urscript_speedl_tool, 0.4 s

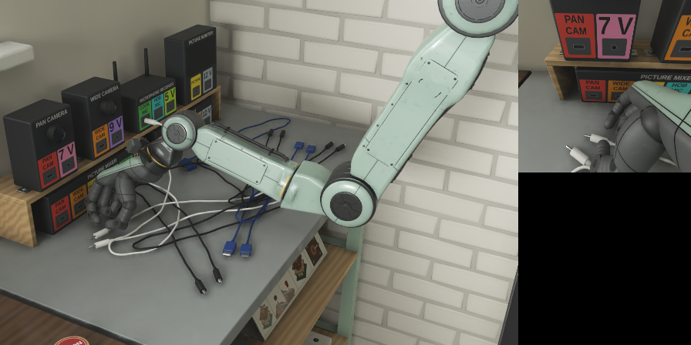R -296 693 1083, -26 84 -47, -75 14 65, 11, tips 22 35 129, 24 77 131, 8 53 89, -14 48 80. Base. Camera 707, 1 46 89, 100 -2 0

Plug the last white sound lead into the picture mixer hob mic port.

speedl(in_tool([-0.010, 0.023, 0.026, -0.13, 0.03, 0.07]), a=5)
rq_move(232)
set_thumb([0.000, 0.000, 0.000])
set_index([0.000, 0.000, 0.000])
set_middle([0.000, 0.000, 0.000])
set_ring([0.000, 0.000, 0.000])
set_base([0.000, 0.000, 0.000])
